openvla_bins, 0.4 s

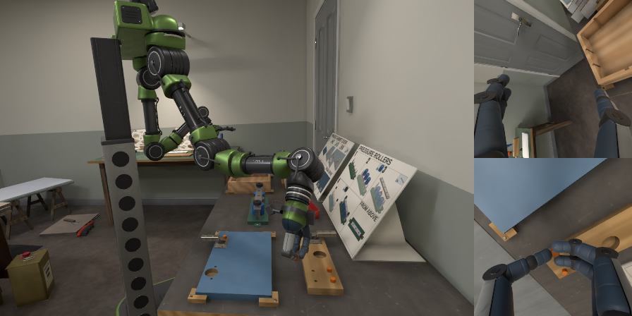R 148 251 644, 5 98 19, 57 -18 80, 0, tips 0 -10 129, 12 7 130, -12 8 131. L -48 -111 1582, 79 38 49, -26 92 -29, 126, tips 0 75 145, 12 -74 147, -12 -74 147. Base. Camera 443, -5 -98 -20

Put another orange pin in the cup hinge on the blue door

67 116 171 128 144 131 1 128 128 128 128 128 128 128 128 128 128 128 128 128 128 128 255 128 128 128 128 128 128 128 128 128 128 128 128
